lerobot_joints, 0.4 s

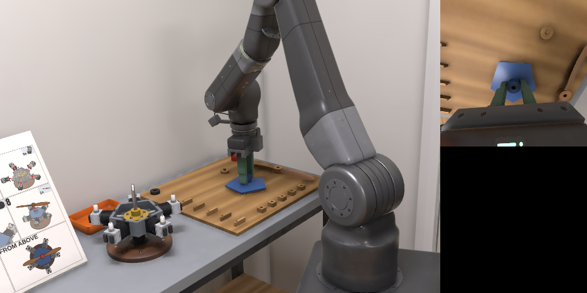R joints 36 36 97 0 48 -29, 381 -314 859, 0 0 -100, -12 -99 0, 30. Torso joints 405. Base. Camera -26 988 1424, 32 -89 -33, -94 -32 -6
{"j1.pos": 36.0, "j2.pos": 35.9, "j3.pos": 96.7, "j4.pos": -0.1, "j5.pos": 47.5, "j6.pos": -28.8, "grip.pos": 27, "t1.pos": 405.0, "forward.pos": 0.0, "left.pos": 0.0, "turn_left.pos": 0.0}

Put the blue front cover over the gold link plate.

{"j1.pos": 35.8, "j2.pos": 35.3, "j3.pos": 96.5, "j4.pos": -0.1, "j5.pos": 48.4, "j6.pos": -28.7, "grip.pos": 1, "t1.pos": 405.1, "forward.pos": 0.0, "left.pos": 0.0, "turn_left.pos": 0.0}
